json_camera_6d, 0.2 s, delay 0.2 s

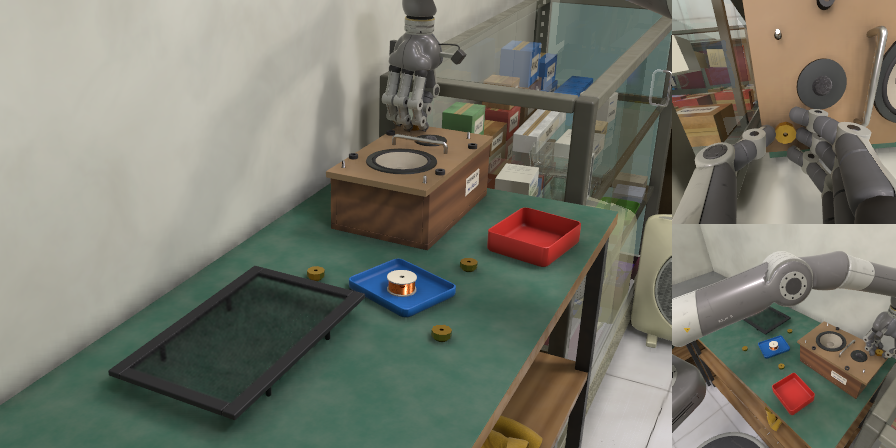R 164 -221 1789, -1 92 39, -59 31 -74, 26, tips 0 -23 176, 30 15 176, 0 26 179, -30 16 176. Base. Camera 683, -1 -91 -41
{"arm": {"position": [0.164, -0.221, 1.789], "rotation": [0.805, 0.238, -0.544, -0.594, 0.307, -0.744], "gripper": 0.026, "thumb": [0.000, -0.023, 0.176], "index": [0.030, 0.015, 0.176], "middle": [0.000, 0.026, 0.179], "ring": [-0.030, 0.016, 0.176]}, "base": [0.000, 0.000, 0.000]}

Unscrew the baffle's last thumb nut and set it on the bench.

{"arm": {"position": [0.163, -0.220, 1.789], "rotation": [0.803, 0.238, -0.546, -0.596, 0.306, -0.742], "gripper": 0.035, "thumb": [0.000, -0.029, 0.175], "index": [0.030, 0.025, 0.177], "middle": [0.000, 0.028, 0.178], "ring": [-0.030, 0.025, 0.177]}, "base": [0.000, 0.000, 0.000]}
